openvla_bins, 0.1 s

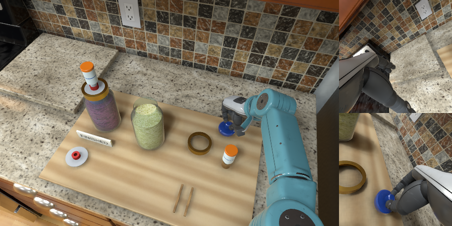R 186 31 775, 1 60 80, -41 -72 55, 5, tips 15 32 124, 16 60 125, 7 44 66. L -465 -92 549, 1 60 80, 8 80 -60, 96, tips 15 12 123, 21 -106 124, 4 -106 125. Camera 702, -1 -60 -80

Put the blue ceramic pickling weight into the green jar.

126 119 116 128 128 128 0 128 128 128 128 128 128 128 129 127 128 128 128 128 128 128 255 128 128 128 128 128 128 128 128 128
